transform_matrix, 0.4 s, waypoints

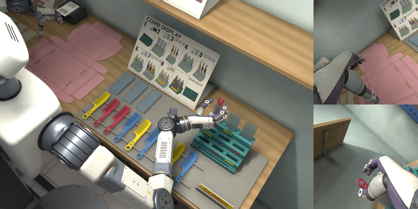R 619 -389 245, 100 -1 7, -2 -99 14, 45, tips 15 16 125, 23 77 126, 6 76 125, -10 41 62, -22 39 56. L 468 391 294, 0 0 -100, -100 0 0, 96, tips 15 12 123, 21 -106 124, 4 -106 125, -13 -107 122, -28 -104 102. Camera -146 -618 1272, 48 33 -81, 61 -79 4
right matrix: -0.069 -0.018 0.997 0.619 0.143 -0.990 -0.008 -0.389 0.987 0.142 0.070 0.245; gripper: 0.045; thumb: 0.015 0.016 0.125; index: 0.023 0.077 0.126; middle: 0.006 0.076 0.125; ring: -0.010 0.041 0.062; little: -0.022 0.039 0.056
left matrix: 0.000 -1.000 0.000 0.468 -1.000 0.000 -0.001 0.391 0.001 0.000 -1.000 0.294; gripper: 0.096; thumb: 0.015 0.012 0.123; index: 0.021 -0.106 0.124; middle: 0.004 -0.106 0.125; ring: -0.013 -0.107 0.122; little: -0.028 -0.104 0.102

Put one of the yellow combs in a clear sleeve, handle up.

right matrix: -0.150 0.253 0.956 0.580 0.404 -0.866 0.293 -0.388 0.902 0.430 0.028 0.251; thumb: 0.015 0.017 0.125; middle: 0.006 0.077 0.125; ring: -0.010 0.040 0.065; little: -0.021 0.039 0.059
left matrix: 0.001 -1.000 0.000 0.468 -1.000 -0.001 0.000 0.391 0.000 0.000 -1.000 0.294
